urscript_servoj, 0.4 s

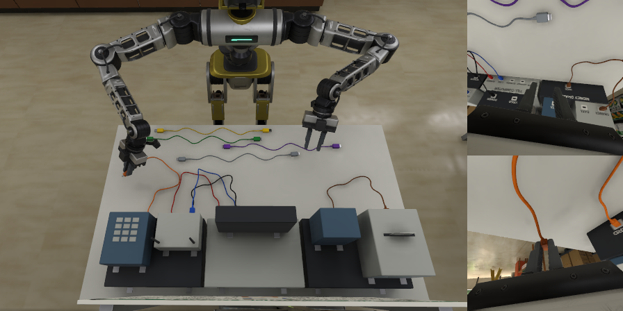R joints 86 65 -103 97 50 -70 91, 516 -442 882, 39 -41 -82, 73 68 0, 12. L joints 86 73 -86 127 64 -64 46, 462 256 980, 58 -13 -81, 22 98 0, 33. Torso joints 397. Base. Camera 933 -19 1864, -44 -1 -90, 0 100 -1
servoj([1.5001, 1.1417, -1.7995, 1.6882, 0.8689, -1.2245, 1.5854]) # right
rq_move(227) # right
servoj([1.4978, 1.2793, -1.4970, 2.2102, 1.1142, -1.1240, 0.8112]) # left
rq_move(179) # left
set_torso([0.397])
set_base([0.000, 0.000, 0.0000])

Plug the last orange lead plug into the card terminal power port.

servoj([1.6293, 1.1077, -1.8373, 1.5808, 1.0847, -0.9651, 0.9982]) # right
rq_move(255) # right
servoj([1.5073, 1.2789, -1.4906, 2.2101, 1.1277, -1.1343, 0.8064]) # left
set_torso([0.393])
